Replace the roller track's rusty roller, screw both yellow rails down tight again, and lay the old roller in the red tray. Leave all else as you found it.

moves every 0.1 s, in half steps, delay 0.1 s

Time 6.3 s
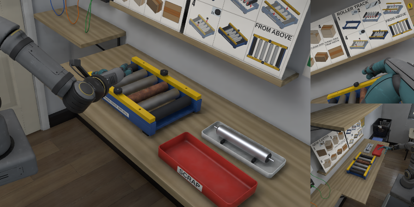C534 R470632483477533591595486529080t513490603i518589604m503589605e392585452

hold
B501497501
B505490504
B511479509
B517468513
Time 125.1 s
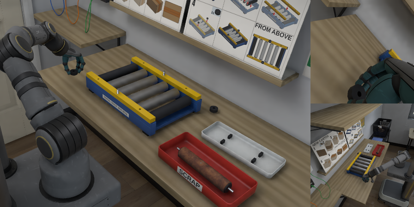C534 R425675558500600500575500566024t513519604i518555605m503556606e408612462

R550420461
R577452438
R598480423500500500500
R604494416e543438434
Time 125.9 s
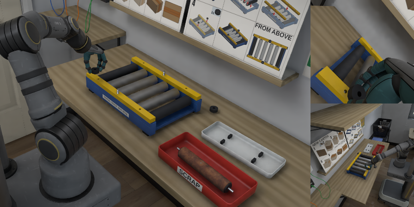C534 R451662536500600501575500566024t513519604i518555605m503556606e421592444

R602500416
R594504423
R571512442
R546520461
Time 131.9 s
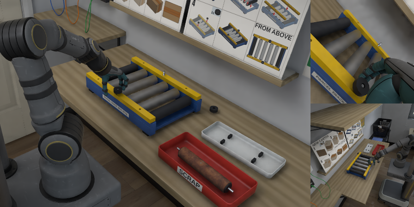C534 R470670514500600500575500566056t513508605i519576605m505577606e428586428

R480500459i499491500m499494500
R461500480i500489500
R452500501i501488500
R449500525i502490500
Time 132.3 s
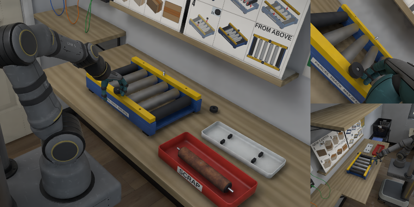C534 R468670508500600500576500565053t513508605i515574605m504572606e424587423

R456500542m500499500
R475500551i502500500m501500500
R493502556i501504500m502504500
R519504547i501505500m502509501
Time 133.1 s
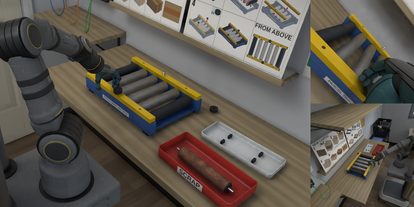C534 R464670519501600500575499566049t513508605i518570605m506570605e427587432

R521502487m497501500
Rm498497500
Rm499495500
Rm500495500
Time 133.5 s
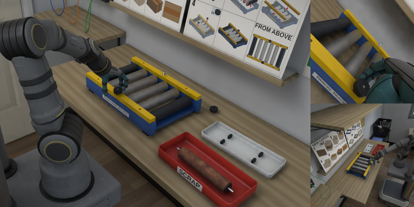C534 R469670516500600500575500566053t513508605i519572605m504576606e429586431

R504500496i499498501m500495500
R509500483m500495499
R514500471m500495499
R512500459i498497500m500495499
R504500458i498494500
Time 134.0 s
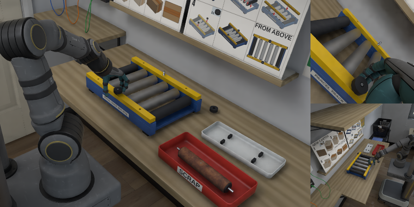C534 R470670515500600500575500566053t513508605i519575606m503572605e428586430

R490500462i498491500m500500501
R478500471i500489500
R467500486i501489499m500502500
R458500500i501490499
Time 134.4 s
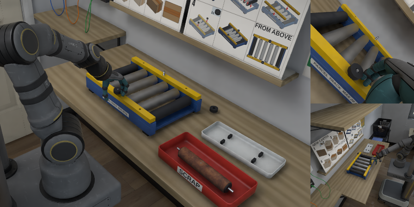C534 R469671508500600500576500565051t513508605i515574605m503570606e425587425

R445500517
R440500533i501499500
R457500552i501504501
R482502569i501506501
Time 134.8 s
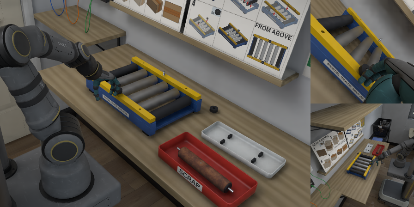C534 R461670509501600500576499565047t513508605i516564604m502570605e421588423

R519502565
R549500549i501503500m501501501
R571498514
R577498488
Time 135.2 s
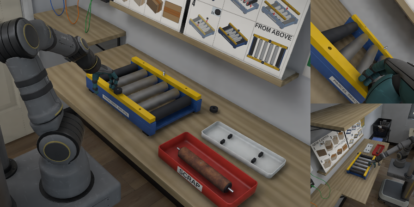C534 R461671520500600500576500566050t513508605i517570605m504571605e425588433

R559498481
R531500486m499500500
hold
hold
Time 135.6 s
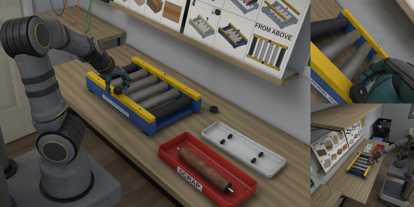C534 R471670518500600500575500566050t513508605i518570605m504571606e430586434

hold
R504498500t500505500i500495500m500495500
R504498500500502500500
Ri500495500m500495500
R502500500500504500500t500504500i500495500m500494500
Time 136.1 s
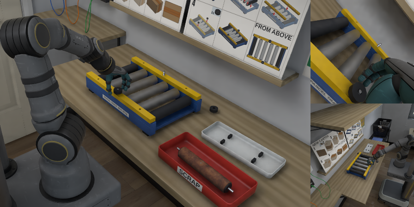C534 R472670518500600500576500565042t513512605i518566605m503567606e430587434

R502500500500504500500t500504500i500495500m500494500
R502500500500506500500t500504500i500495500m500494500
R502498500500506500500t500504500i500495500m500494500
R502498500500506500500t500504500i500495500m500494500
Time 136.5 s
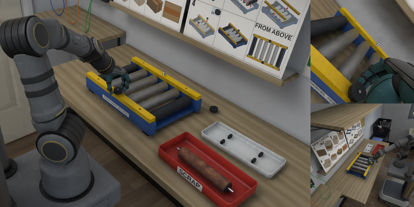C534 R472670518500600500577500563032t513516605i518561605m503561606e429587434

R502498498500510500500t500505500i500499500m500499499
R500500498500516502500t500505500
R500500498500536500500t500505500i500501500
R502500500500554500500t500506499i499493499m500495499
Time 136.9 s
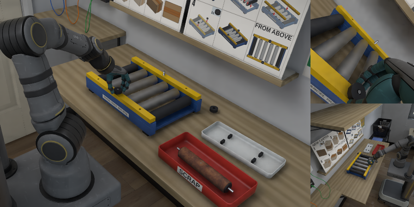C534 R472670518500600500581500559028t513519605i518560606m503560606e427587435

R502500500500570500500t502519494i499483495m501489497e444534547
R502500500500574500500t504531486i499475491m501486495
R500500498500576500500t505534484i499474490m501486495e463538554
R500498498500576500500t505535484m500485495
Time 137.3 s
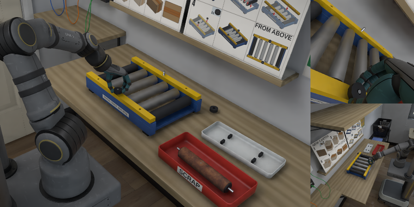C534 R472670518500600500598500522023t512522604i519558605m503558605e417594445

R502498498500576500500t505534484
R502498500500574500500
R502498500500574500500t507534484
R500498498500574500500
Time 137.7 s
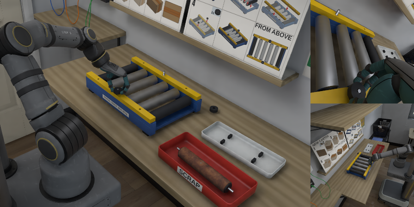C534 R472670518500600500597500477021t511522604i524556605m502557606e413602455

R500498498500574500500
R500498498500574500500
R502498498500576502500t508534483i493476489e525536559
R500498498500572502500
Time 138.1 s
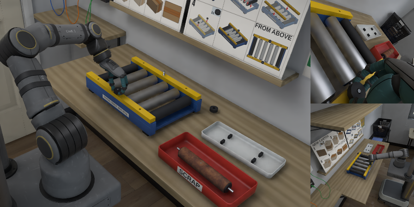C534 R472670518501600500581500441021t511523604i524556605m502557606e413608463

R500498498500558502500e534518538
R498498496500542500500t509535483m502486494
R498498496500532500500
R500498498500494500500
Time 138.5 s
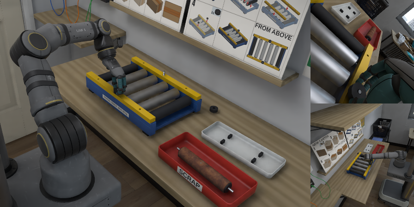C534 R472671518500600500555500416022t511522604i518557605m502557605e418613470

hold
hold
hold
hold
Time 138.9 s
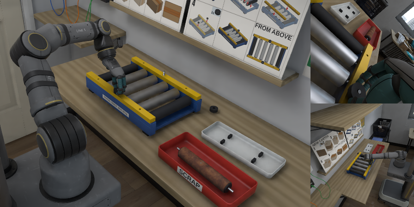C534 R472671518500600500557499418022t513522604i518557605m502556605e418613470

Rt505526490i499482494m501491497
Rt501508498i499494499m500497499
Rt500499500i500501500m500501500
Rt500498500i499501500m500501500
Rt500498500i499501500m500502500
Rt500498500i499502500m500502500
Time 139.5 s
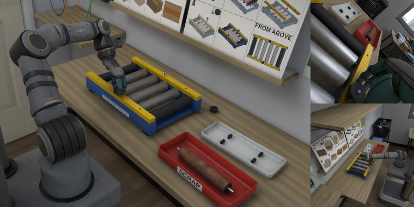C534 R472670518500600500557500418028t513519604i518560606m502558606e418613470

Rt500493500i500505500m501506500
Rt500491500i500511499m501510499
Rt500493500i500509500m501508500
Ri500504500
Ri500498500
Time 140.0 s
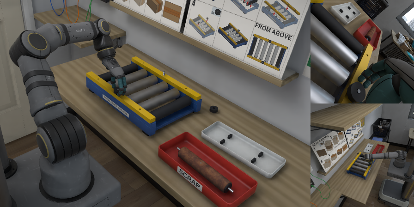C534 R472670518500600500557500418043t513512604i518569605m503567605e418612470

hold
hold
R502478500t500495500i500505500m500505500
R506460500500498500500t500494500i500506500m500506500
R528454501500486500500t500495500
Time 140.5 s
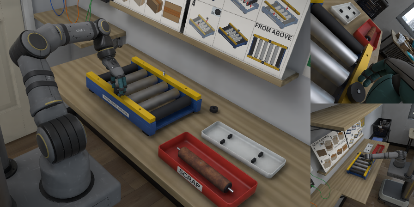C534 R472670518500600500557500418046t513510604i518568605m503569606e418612470

R552464501500472500500
R574480504500462500500
R582490504500456500500
R586498505500454500500
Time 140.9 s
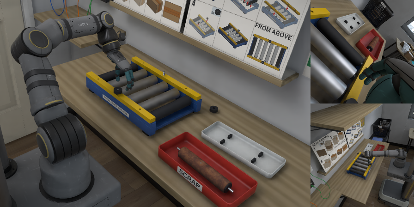C534 R479663519500600500567500426055t513505604i518573605m503574606e420609469

R586500503500454500500
R586502503500454500500
R586502503502452500500
R586502505502452500500e536476492
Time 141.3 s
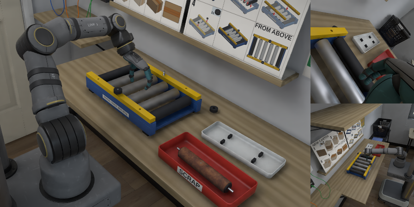C534 R493663519500600500584500446056t513505604i518573605m503574606e424607468

R588500505502452500500e540474492
R586502505500454498500e544476494
R586502503500454498500e546480496
R586502505502454500500
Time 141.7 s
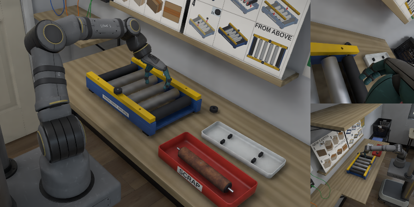C534 R510663521500600500597500475056t513505604i518573605m503574606e433602467

R586502503502452500500
R588500505502452500500
R586500505502452500500
R586502505502452500500
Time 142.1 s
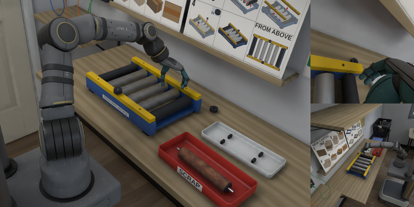C534 R525664521500600499600500503056t513505604i518573605m503574606e443600467

R586502505502454500500
R586502505502454500500e574504496
R586500505502454500500e574512500
R586500505502452500500e576520502
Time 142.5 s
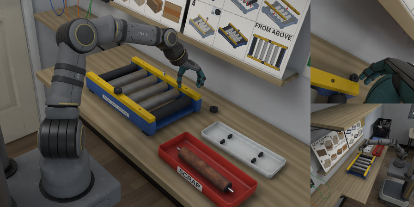C534 R537664522500600499596500527056t513505604i518573605m503574606e453599466

R588502505502452500500e580526502
R588506505502452500500e584536502
R584518506502454500500e584544506
R562548503502466502500e565550513
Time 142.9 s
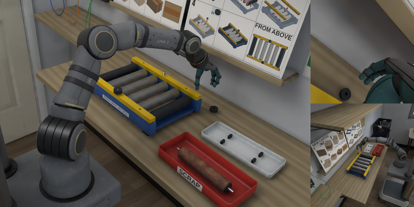C534 R552664523500600499585500552056t513505604i518573605m503574606e466604466

R540578502502478502500e539550522
R518586501e517544527
R506570502502496500500e503532524
R502540500e499518514
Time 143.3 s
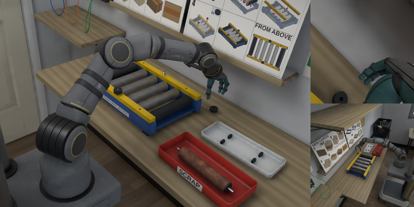C534 R561675524499600499576501565056t513505604i518573605m503574606e475612469

R500518500e498508506
Re498502502
hold
hold
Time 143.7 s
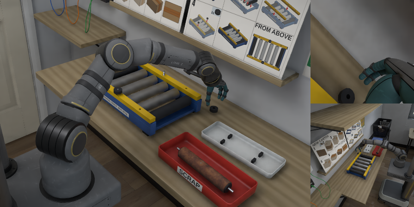C534 R561680524499600500575500566056t513505604i518573605m503574606e475614471

R500510500t500504500i500497500m500497500
R500522500t500506500i500495500m500495500
R500532500e499516510
R500534500t500505500i500495500m500495500e499518512
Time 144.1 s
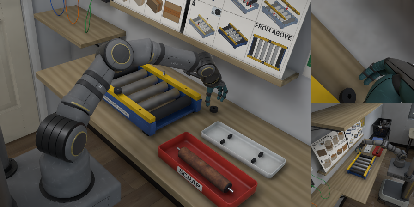C534 R561682524499600500575500566051t513508604i518571605m503572606e475615472

R500534500500500498500t500504500i500495500m500494500e497518512
R500530500t500504500i500495500e499516510
R502520500t500504500i500495500m500494500e497514510
R502510500t500504500i500495500m500494500e496512508
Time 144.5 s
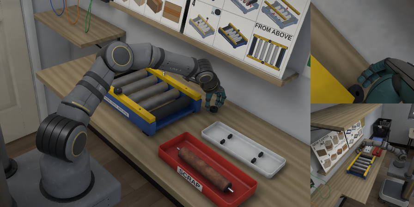C534 R561688524500600500575500566040t513513604i518565605m503565606e475618474

Rt500504500i500495500m500494500e496508508
R500500498t500504500i500495500m500494500
Rt500504500i500495500m500494500e494506506
Rt500504500i500495500m500496500
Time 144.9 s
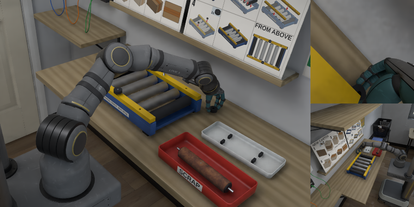C534 R561689524500600500575500566029t513517605i518559605m503558606e474620475

Rt500499500i500495500m500499499e494510508
Rt500505499i500498499m500497498
Rt501512497i499495498m501495498e494510508
Rt501515497i499495498
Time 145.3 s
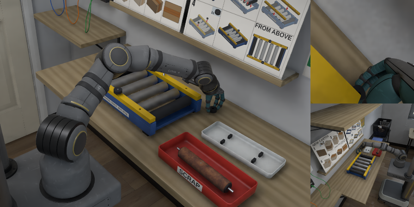C534 R561689524500600500575500566027t513516605i518556606m503557605e473621476

R500498500t501513497e494510508
R502492500i500494499e494508508
R500476500m500494498e490504509
R500462498t500511498e490496503
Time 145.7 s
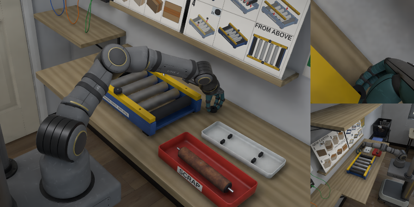C534 R561689524500600500575500566025t513519604i518556605m504557606e472622477

R500448498e492490498
R502448498
R502462498
hold
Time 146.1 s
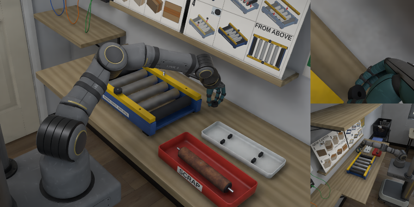C534 R561681524500600500575500566025t513519604i518556605m503557606e471621477

hold
R500498500
hold
R500494500
R500478498
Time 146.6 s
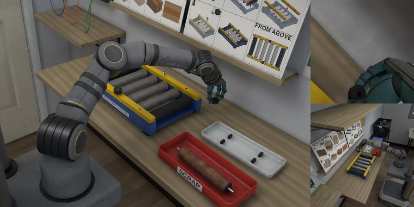C534 R561679524500600500575500566025t513519604i518556605m503557606e470620477

R500454500
R494424504500496500500
R483408511500490500500
R459422526500478500500
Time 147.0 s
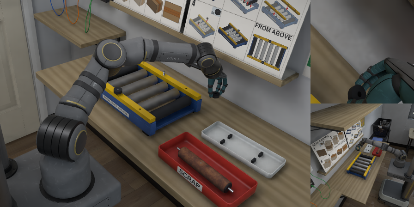C534 R560671524500600500575500567025t513519604i518556605m503557606e470619476

R436452541500466502500
R421480552500456502500
R415492557500454502500
R413498555500454500500
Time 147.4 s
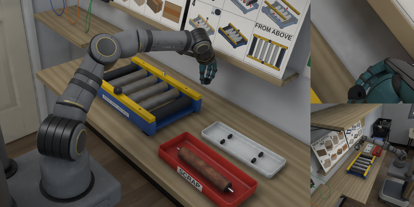C534 R549662532500600500560500580025t513519604i518556605m503557606e466614475

R413498557500454500500
R415498557500452500500
R415498557500452502500
R415498557502454502500e482504509
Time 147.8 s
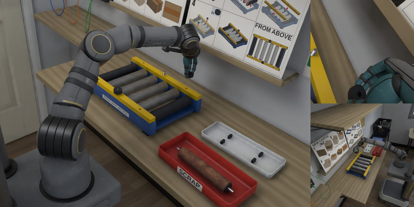C534 R534662542500600500535500594025t513519604i518556605m503557606e462611475

R415498555502454502500
R417498555500456500500
R425500550500458500500
R442508537500468500500e491520517
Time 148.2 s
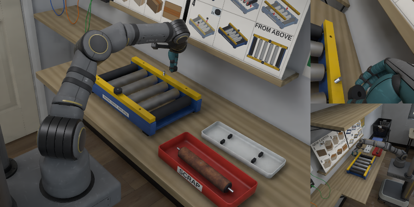C534 R520662551500600500509500600025t513519604i518556605m503557606e459612476

R463516524500480502500e491520515
R483516511500490500500e493514510
hold
hold
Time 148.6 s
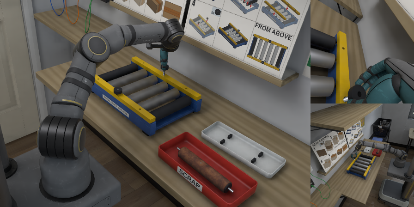C534 R513664556500600500497500600025t513519604i518556605m503557606e458615479

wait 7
R500500496
R500502496
R500504498
R500508498
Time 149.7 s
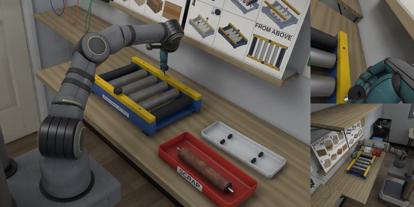C534 R513665555500600500497500600025t513519604i518556605m503557606e458615478

R502510498
R502510498
R502510498
R502510498
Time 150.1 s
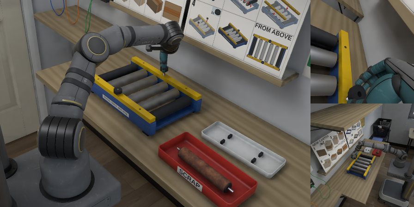C534 R513666555500600500497500600025t513519604i518556605m503557606e457615479

R500510500
R500508500
R500508500
R502506498
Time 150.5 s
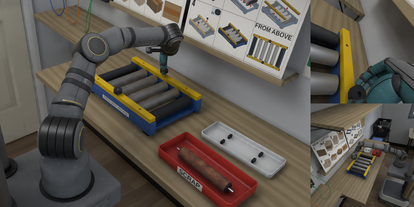C534 R513668555500600500497500600025t513519604i518556605m503557606e457616479

hold
Rt500512498i499493498
hold
Rt500514497i499492498
Rt501515496i500491497m500493498
Rt500508498i500495499m500497499
R502500494t500499500i500501500m501500500
R502500492m500501500
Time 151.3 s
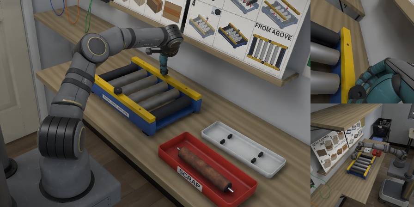C534 R513669555500600500497500600024t513519604i518556605m503557606e457616479

R501500488t500498500i500502500m500501500
R511502479t500497500i500501500m500501500
R530502466t500496500i500501500m500501500
R542502456t500492500i499507499m501507499
